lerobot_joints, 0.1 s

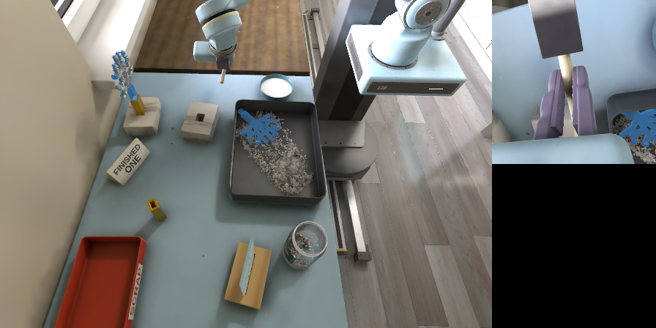R joints 90 56 44 79 -80 93 -62, 234 -561 96, -33 1 -94, 3 100 0, 9. Torso joints 486. Base. Camera 865 -498 614, -51 0 -86, -2 100 1
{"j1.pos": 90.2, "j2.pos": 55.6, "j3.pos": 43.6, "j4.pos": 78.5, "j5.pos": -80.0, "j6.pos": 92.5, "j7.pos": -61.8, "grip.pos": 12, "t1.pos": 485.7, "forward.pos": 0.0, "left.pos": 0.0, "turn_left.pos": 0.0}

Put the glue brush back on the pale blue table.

{"j1.pos": 91.4, "j2.pos": 54.3, "j3.pos": 43.8, "j4.pos": 83.0, "j5.pos": -83.9, "j6.pos": 86.4, "j7.pos": -72.4, "grip.pos": 0, "t1.pos": 485.8, "forward.pos": 0.0, "left.pos": 0.0, "turn_left.pos": 0.0}
